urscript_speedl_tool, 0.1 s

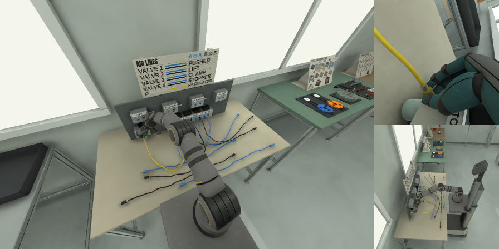R -302 677 548, -15 94 32, -92 0 -40, 8, tips 15 31 104, 20 51 106, 6 50 105. Base. Camera 759, 0 72 70, 100 0 0

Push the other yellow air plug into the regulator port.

speedl(in_tool([0.000, 0.000, 0.000, 0.00, 0.02, 0.01]), a=5)
rq_move(255)
set_thumb([-0.020, -0.160, 0.060])
set_index([0.030, 0.080, 0.029])
set_middle([0.010, 0.070, 0.040])
set_base([0.000, 0.000, 0.00])
